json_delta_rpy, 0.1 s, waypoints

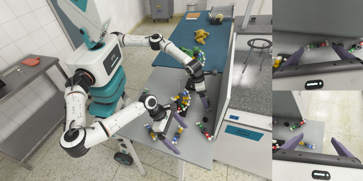R 552 -292 112, 52 -9 -85, -17 -99 0, 128. L 671 24 57, 33 3 -94, 8 -100 0, 128. Base. Camera 575 -639 780, -34 65 -68, 94 29 -20

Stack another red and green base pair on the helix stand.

{"right": {"position": {"x": -0.3, "y": 0.5, "z": -0.1}, "rotation": {"roll": -0.1, "pitch": 0.1, "yaw": 0.4}}, "left": {"position": {"x": 9.3, "y": 1.9, "z": -28.7}, "rotation": {"roll": -0.1, "pitch": 0.2, "yaw": 0.9}}, "base": {"forward": 0.0, "left": -0.1, "turn_left": 0.0}}
